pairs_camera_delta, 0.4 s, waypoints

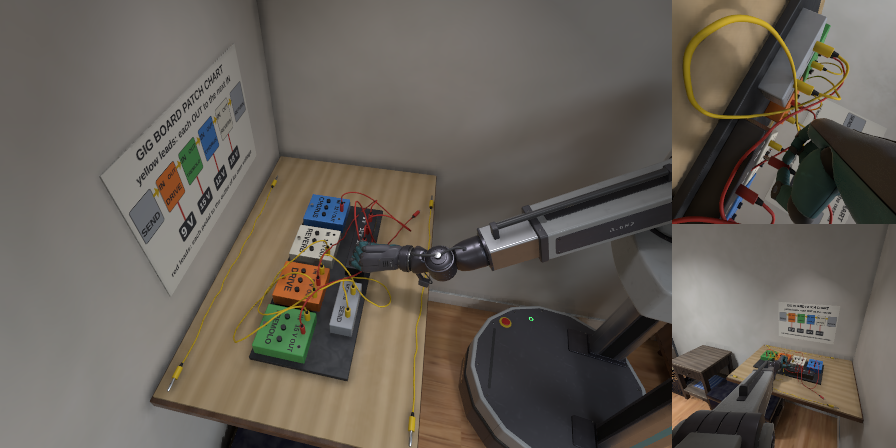R 63 64 1035, -42 -41 81, -89 37 -28, 0, tips 18 38 104, 19 58 104, 7 33 70, -8 28 64, -17 31 57. Base. Camera 902, -1 -69 -72

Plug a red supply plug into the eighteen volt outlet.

position x=+2 y=+3 z=+4 rotation rx=-1.2 ry=-1.1 rz=+1.1 thumb thumb_x=+1 thumb_y=+6 thumb_z=-5 index index_x=+1 index_y=-5 index_z=-3 middle middle_x=+0 middle_y=+0 middle_z=+0 ring ring_x=+0 ring_y=+0 ring_z=-1 little little_x=+1 little_y=+0 little_z=+1 | base forward=+0 left=+0 turn_left=+0.0
